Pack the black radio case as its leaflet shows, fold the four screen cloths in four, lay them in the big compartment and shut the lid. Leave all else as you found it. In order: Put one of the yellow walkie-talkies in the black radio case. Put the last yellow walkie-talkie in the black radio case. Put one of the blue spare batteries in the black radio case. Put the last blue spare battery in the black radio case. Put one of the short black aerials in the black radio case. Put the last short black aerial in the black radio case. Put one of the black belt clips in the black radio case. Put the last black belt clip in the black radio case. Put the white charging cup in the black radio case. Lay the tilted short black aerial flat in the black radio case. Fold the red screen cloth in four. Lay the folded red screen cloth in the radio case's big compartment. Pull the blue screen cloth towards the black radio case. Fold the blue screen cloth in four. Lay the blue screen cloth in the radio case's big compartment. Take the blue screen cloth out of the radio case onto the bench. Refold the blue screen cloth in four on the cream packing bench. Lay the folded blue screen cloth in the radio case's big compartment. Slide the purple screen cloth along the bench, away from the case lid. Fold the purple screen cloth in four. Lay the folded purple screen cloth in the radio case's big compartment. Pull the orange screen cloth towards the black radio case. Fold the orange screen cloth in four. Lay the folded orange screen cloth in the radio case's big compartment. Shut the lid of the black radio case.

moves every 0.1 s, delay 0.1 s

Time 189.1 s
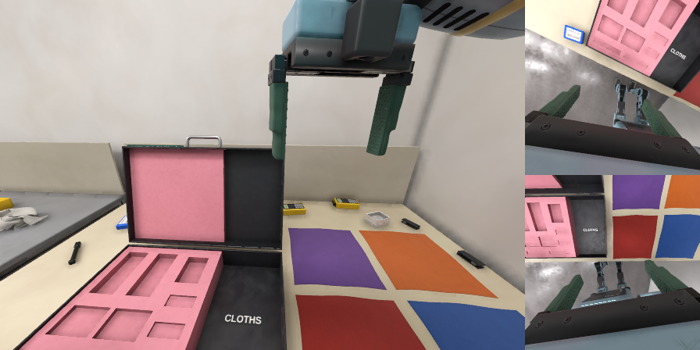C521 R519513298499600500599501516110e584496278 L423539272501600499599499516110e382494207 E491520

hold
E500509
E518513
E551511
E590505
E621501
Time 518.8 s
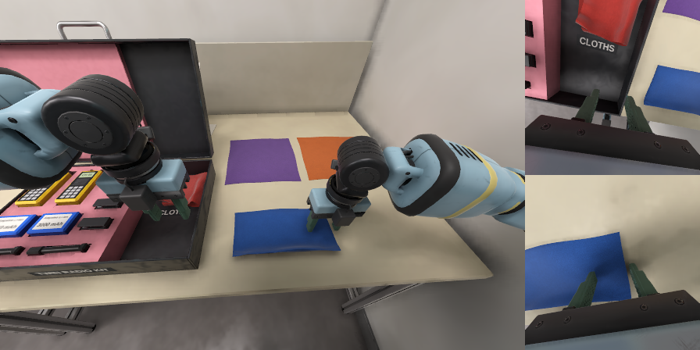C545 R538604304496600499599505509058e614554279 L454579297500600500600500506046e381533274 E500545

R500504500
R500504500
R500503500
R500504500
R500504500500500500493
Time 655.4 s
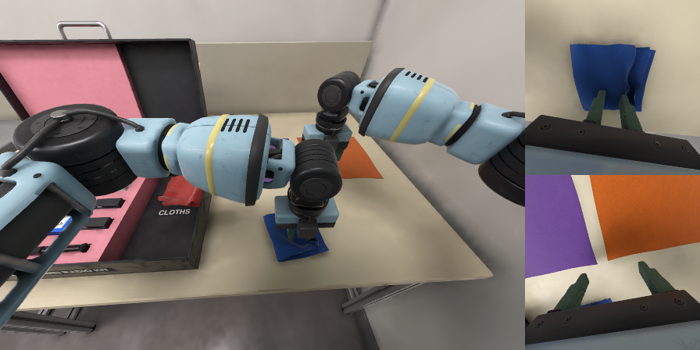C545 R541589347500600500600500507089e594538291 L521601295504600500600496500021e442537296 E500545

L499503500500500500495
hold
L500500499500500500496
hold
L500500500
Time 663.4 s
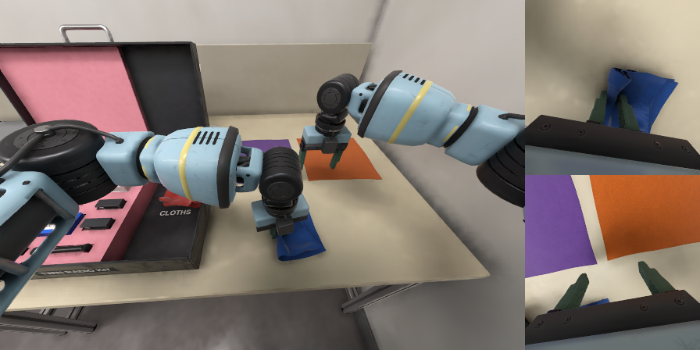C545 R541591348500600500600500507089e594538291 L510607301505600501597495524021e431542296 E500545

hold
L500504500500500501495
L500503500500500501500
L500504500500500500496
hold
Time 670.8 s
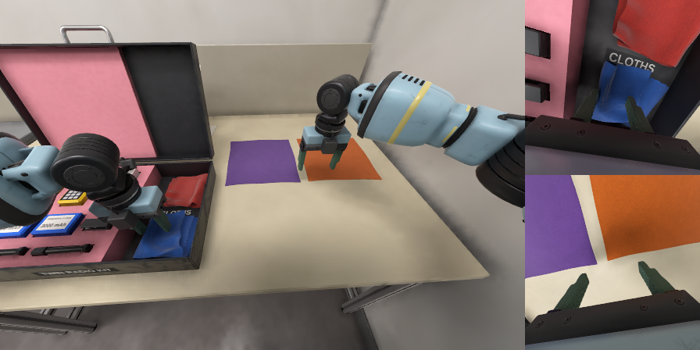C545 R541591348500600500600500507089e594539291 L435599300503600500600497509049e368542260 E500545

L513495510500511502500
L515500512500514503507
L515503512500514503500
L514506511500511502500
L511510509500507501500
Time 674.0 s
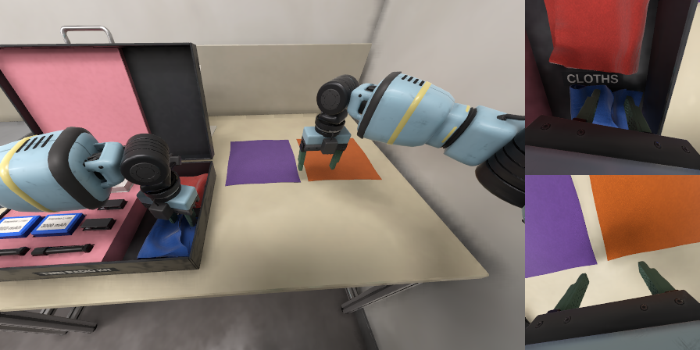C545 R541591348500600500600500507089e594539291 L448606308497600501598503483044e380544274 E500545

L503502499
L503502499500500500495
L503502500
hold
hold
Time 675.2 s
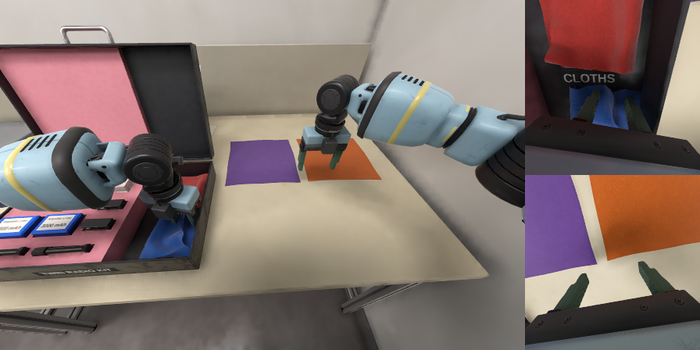C545 R541591348500600500600500507089e593539291 L449606308498600501598503483044e381544275 E500545

L496502501
L496502501500500500505
L496502500
L496502500500500500505
hold
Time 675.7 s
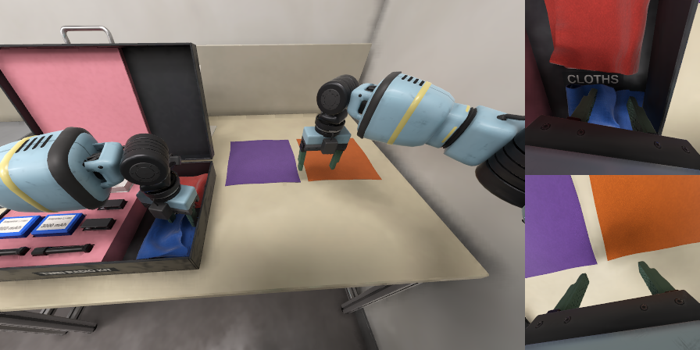C545 R541591348500600500600500507089e593539291 L447606308498600501598502483059e379545274 E500545

L497501501500500500505
L496502501
hold
L498502500
hold
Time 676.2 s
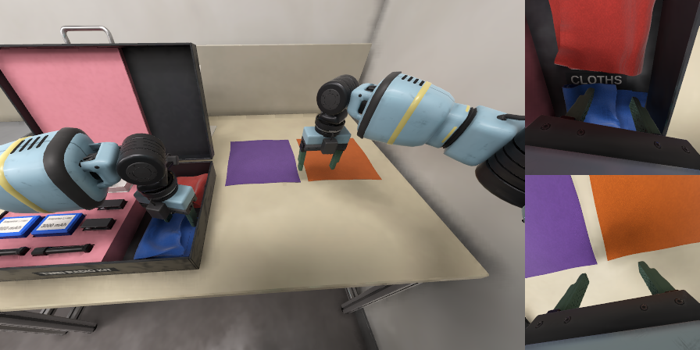C545 R541591348500600500600500507089e593539291 L446606309498600501598502483064e379545273 E500545

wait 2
L499497500500500500497
L498492499499500500500
L497487499
L497484498500500500496
L497482497500497500500
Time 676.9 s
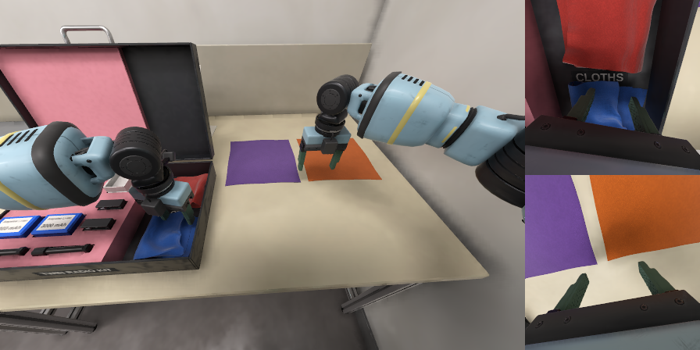C545 R541591348500600500600500507089e593539291 L445601308498600500598502483057e378543272 E500545

L496481496500495500496
L494483495499493499500
L494486494499491498497
L495490494500492499500
L497493495500495500500
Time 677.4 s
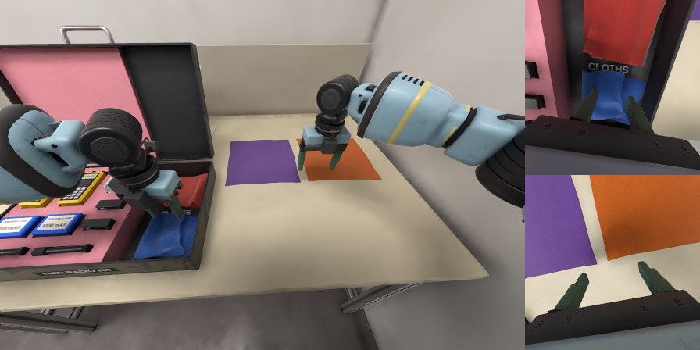C545 R541591348500600500600500507089e594539291 L442593305500600500600500495050e375540269 E500545

L498496498500497500500
hold
hold
hold
Re501504501 L502503502500500499500e501506501
L503507503500501499495
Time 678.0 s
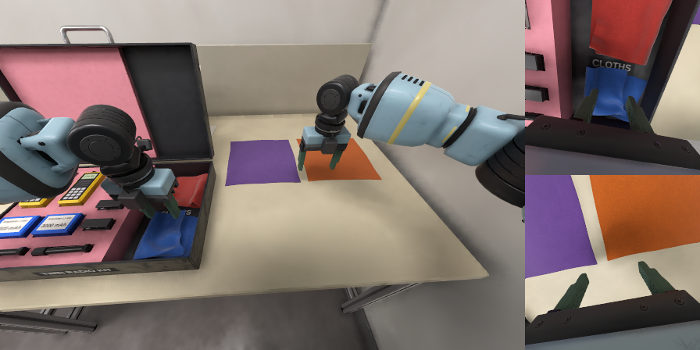C545 R541591348500600500600500507089e594539291 L442592305500600500600500498050e374540268 E500545

L504510504500501499500
L505510506500501498497
L505514506500501498500
L505515505500501498500
L504515504
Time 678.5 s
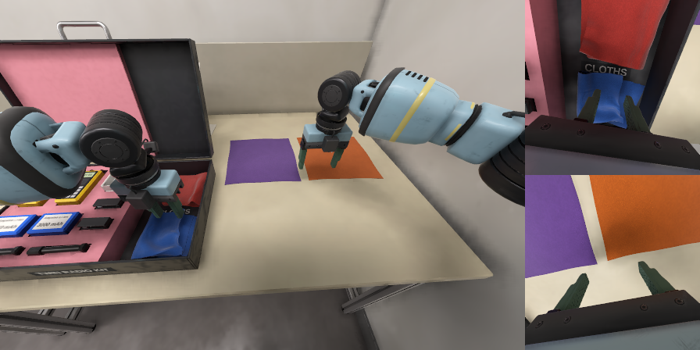C545 R541589347500600500600500507089e594538291 L444596307503600500600497496042e376542269 E500545

L503514503
L502510502
L501507501
L500504501
hold
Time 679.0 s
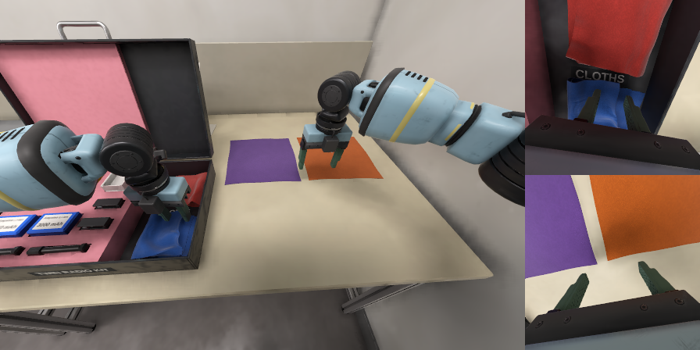C545 R541589347500600500600500507089e594538291 L446602308504600499600496496042e377545270 E500545

L500500500
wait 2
L500501500
hold
L500501500
L500501500
L500502500
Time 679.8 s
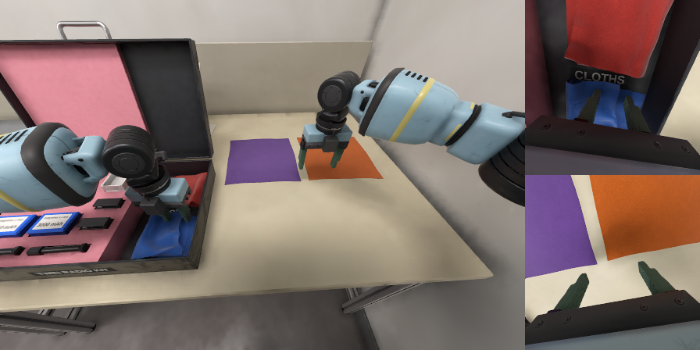C545 R541589347500600500600500507089e594538291 L446602308504600500600496496042e377545270 E500545

hold
L500501500
L500502500500500500495
L499502500
L498502500500500500495
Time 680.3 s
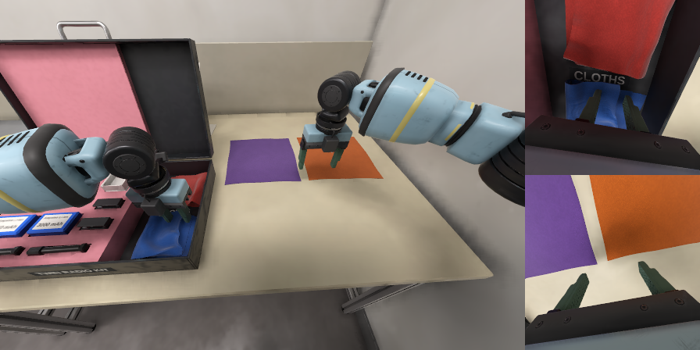C545 R541589347500600500600500507089e594538291 L446603308503600500600497496037e376545270 E500545

L497501500
L497501500500500500495
L497502500
L498502500500500500494
L497502500
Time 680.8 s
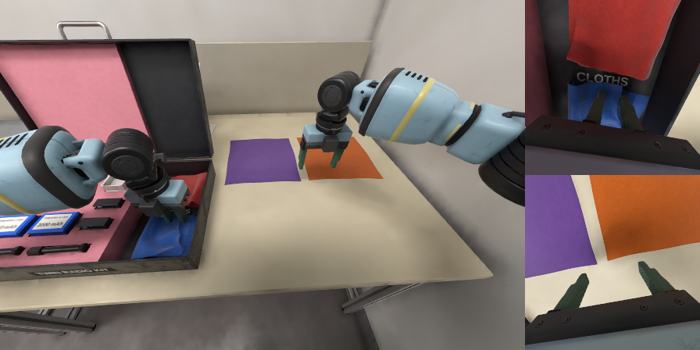C545 R541589347500600500600500507089e594538291 L444604308503600500600497496021e376546269 E500545

L497502500500500500495
L497501500
L497501500500500500495
L497502500
L497502500500500500497
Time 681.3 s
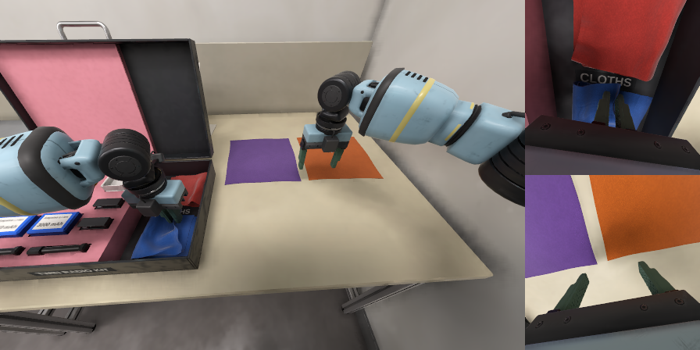C545 R541589347500600500600500507089e594538291 L443604309503600500600497496011e375546268 E500545

L496501500
L495501500499500500497
hold
L499502500500500500500
hold
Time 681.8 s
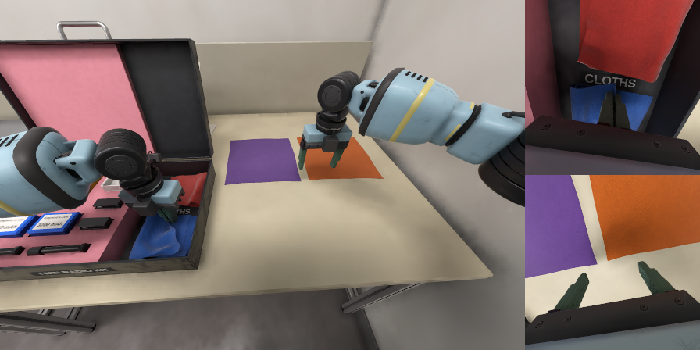C545 R541589347500600500600500507089e594538291 L441604309503600499600496496002e374546267 E500545

hold
L500499500
L501498500
L503496499
L504494499
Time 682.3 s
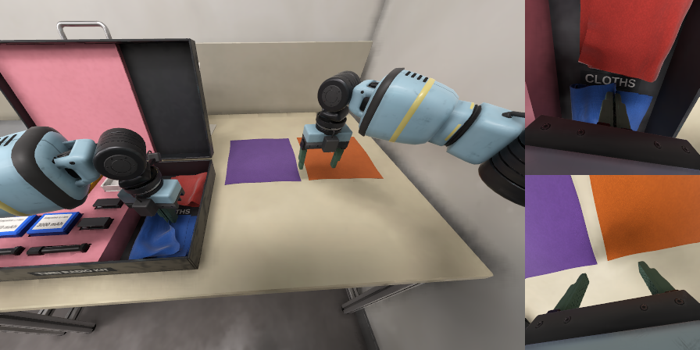C545 R541589347500600500600500507089e594538291 L441603309503600500600497496002e374545268 E500545

L504493500
L504494500
L506496499
L508498499
L509499499
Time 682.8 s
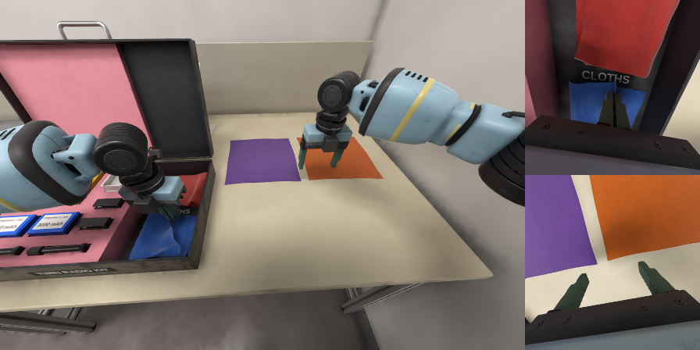C545 R541589347500600500600500507089e594538291 L444601308503600500600497496002e376544270 E500545

L508500499
L508501498
L508501498
L507502499
L506503499
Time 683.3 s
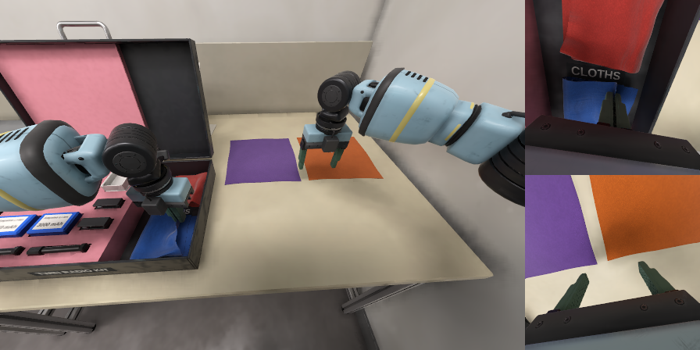C545 R541589347500600500600500507089e594538291 L449601307503600500600497496002e378545272 E500545

L504504499
L503503499
hold
hold
hold
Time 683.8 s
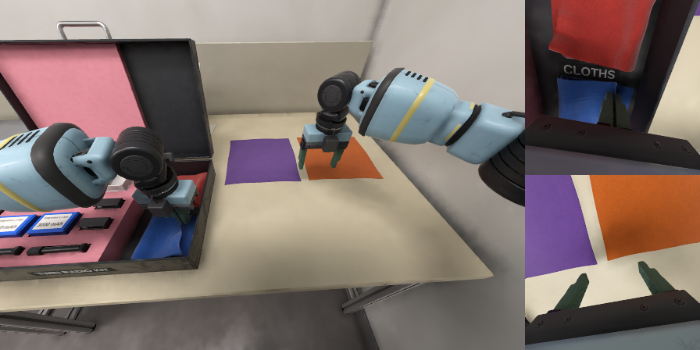C545 R541589347500600500600500507089e594538291 L450602307503600500600497496002e379546273 E500545

L502501500
L504501500500499499516
L506500500
L507498500
L505496500
L502493500
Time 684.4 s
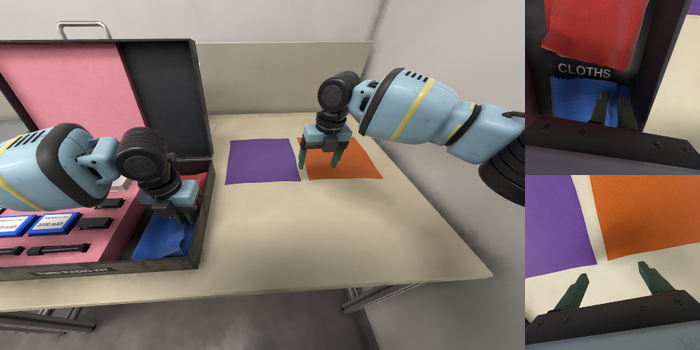C545 R541589347500600500600500507089e594538291 L453602307504600500600496497018e381546274 E500545

L500491499
L500490499
L499490499
L499491499500500500503
L498491500
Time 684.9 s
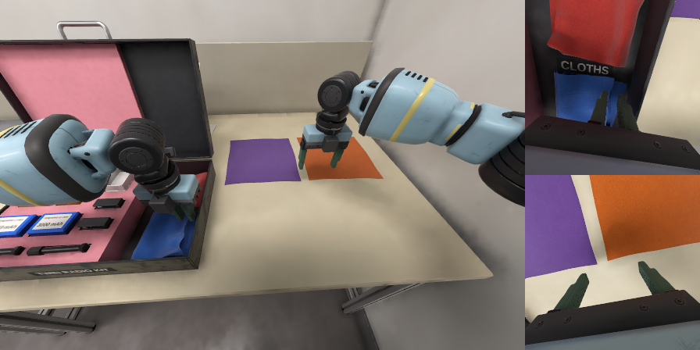C545 R541589347500600500600500507089e594538291 L453597306504600500600496497018e380544274 E500545

L498491500e499492499
L498491499
L499490499
L499491500
L499492500500500500503
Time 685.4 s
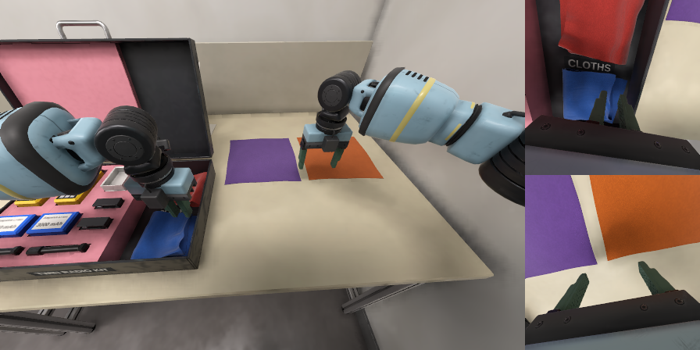C545 R541589347500600500600500507089e594538291 L452592306504600500600496497021e380540273 E500545

L499494499
L499496499
hold
hold
hold
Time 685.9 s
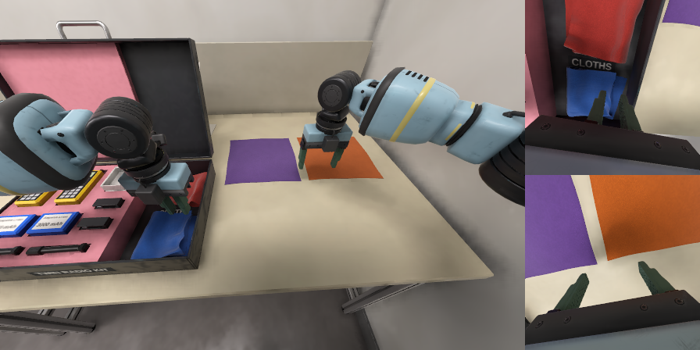C545 R541589347500600500600500507089e594538291 L452589306504600500600496497024e379539273 E500545

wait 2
R496500500 L501497501500504501503
R492501500 L501495502500508501507
R488502501 L501492503501511501500
R485502501 L501490503501514501505
R482501501 L502488504500516502500
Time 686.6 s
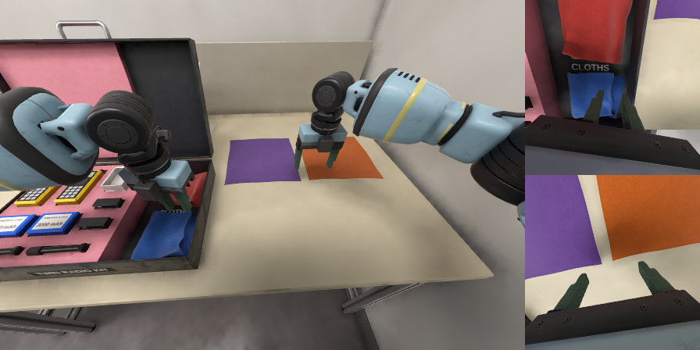C545 R536590347500600500600500507089e590538292 L452586307503600500598497481036e381538274 E500545

R482502501 L503488504500516502504
R482502501 L503489504500516502500
R482502501 L502491504500516501500
R481502501 L503494504500517501500
R481503501 L503497504501517501500e504497503
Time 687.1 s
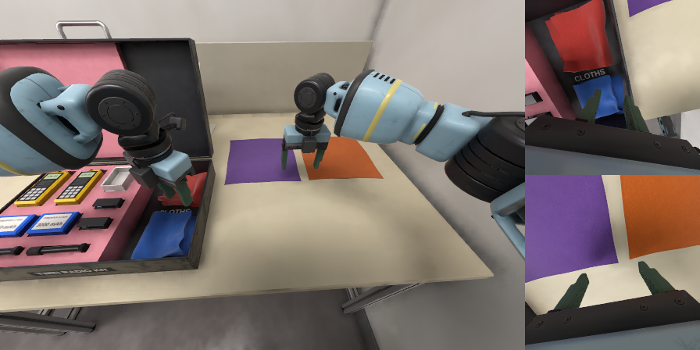C545 R526591348500600500600500507089e582539294 L454581309500600500587500452040e384536277 E500545

R482503501500501500500 L503499505501517500500e503497502
R482503501 L503499505500517500503e504499503
R482504500 L503500504500516500500e504500503
R482505500 L503500504500516500500
R483505501 L503500504500517500500
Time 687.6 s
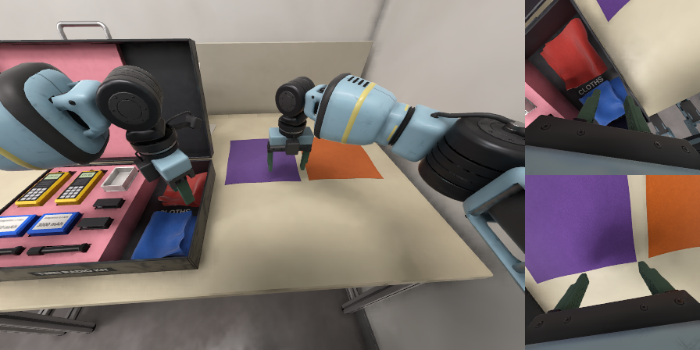C545 R516593348500600500600500506089e573540296 L455581312500600500568500427043e386536279 E500545

R482505501 L504500504500517500500
R483505501 L503500505500516500500
R483506501 L503500505500516501500
R483507501e484501500 L503500504500517501500
R484508500e485501500 L503500504500517500503
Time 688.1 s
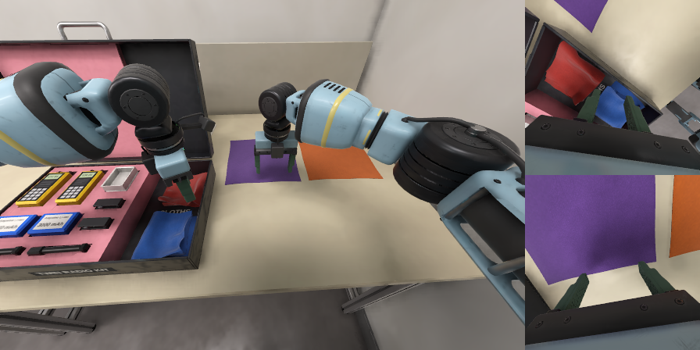C545 R507596349500600500600500506089e564542297 L457581314499600500541500409043e389537281 E500545

R486508500 L503500504500516500500
R487510500 L503500504500516500500
R490511501 L503500504500515500500
R492511500 L503500504500514500500
R495508500 L502500503500511500500
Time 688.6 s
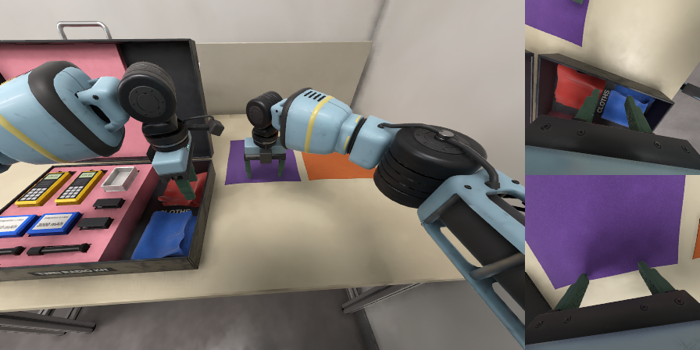C545 R501602349500600500600500506089e557544296 L459581316500600500513500401046e391537282 E500545

R497506500 L502500502500507500500e500497500
R498504500 L501500501501504500500
hold
L500500500500500500500
hold
hold
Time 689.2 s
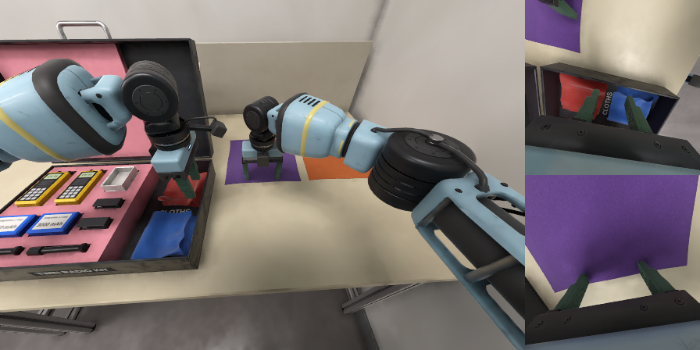C545 R500603349500600500600500506089e556545296 L459580317500600500506500400046e391536282 E500545

hold
R500501500
R500502500
R500503500
hold
R500502500
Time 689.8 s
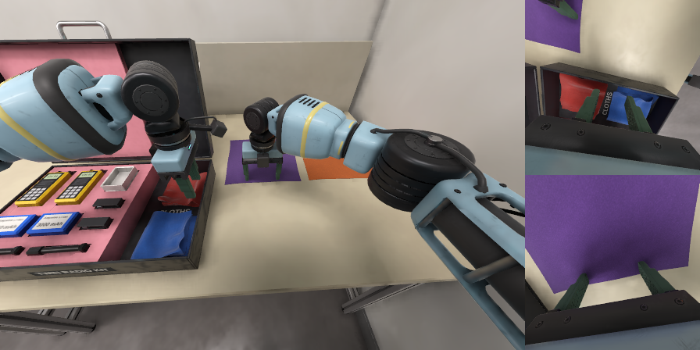C545 R500604349500600500600500506089e556546296 L459581317500600500506500400046e391536282 E500545

hold
R500502499
R501502495
R502502489
R504502482
R504501477500500501500
R504501474
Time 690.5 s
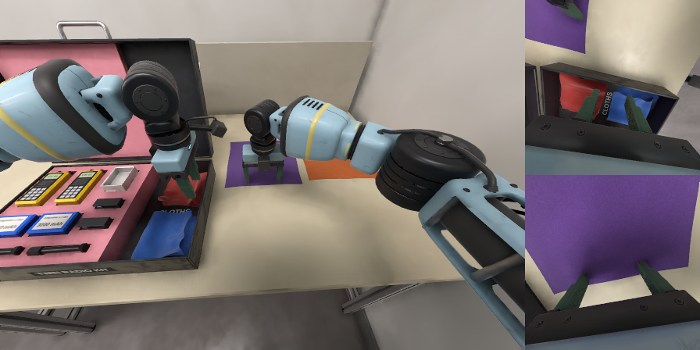C545 R501604343500600501600500506089e564546297 L459581317500600500506500400046e391536282 E500545

R505502473
R505502473
R505502472
R505502472
R505502472
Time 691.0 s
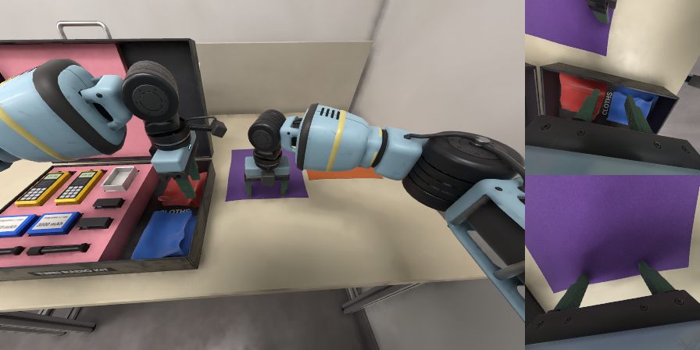C545 R503604329500600501600500506089e574546296 L459581317500600500506500400046e391536282 E500545

R504502472
R505502472
R505502472
R505502472
R505502472499499501500
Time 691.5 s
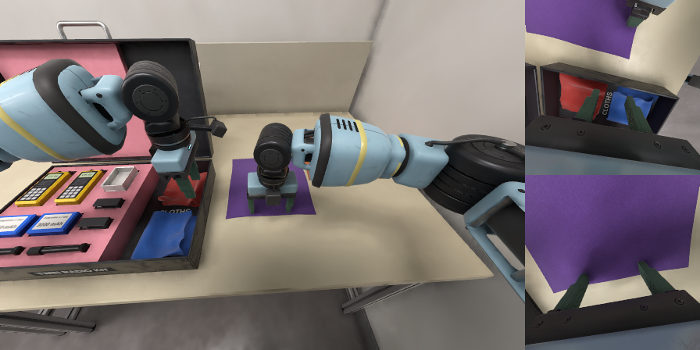C545 R506604315500600501600500506089e581547295 L459581317500600500506500400046e391536282 E500545

R505502473
R504502474
R504502477
R503502482
R502502487
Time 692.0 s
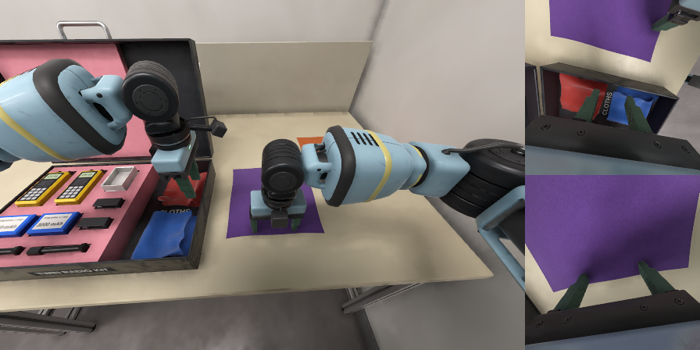C545 R508605302500600501600500507089e585548294 L459581317500600500506500400046e391536282 E500545

R501502492
hold
hold
hold
R501493501500497501497 L502501501
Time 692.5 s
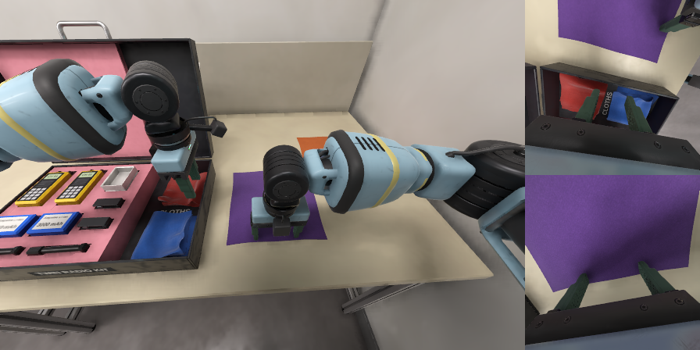C545 R509605299500600500600500507089e586548293 L459581317500600500506500400046e391536282 E500545

R503485502499493501490 L504502502
R506481505499489501495 L506503502
R508483507500486500500 L507504503
R511487509500483500496 L508504504
R513492511500482500493 L508504504
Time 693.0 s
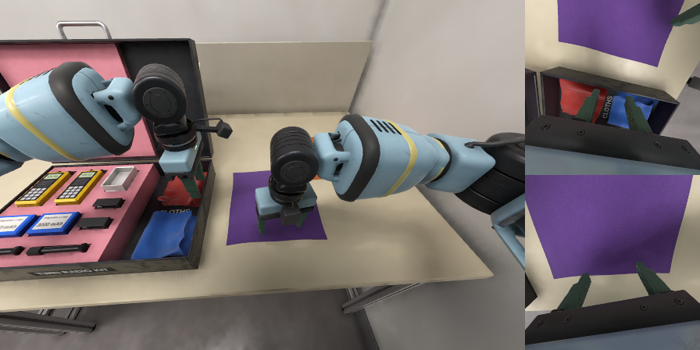C545 R512596302499600500596501529077e589544292 L462582318500600500506500400046e394537284 E500545

R513495512500482500500 L509504504
R513495513501483500496e511494496 L509505504
R513495513501483500500 L508505504
R514495512501482500496 L508505503
R514495512500482500500 L509505502
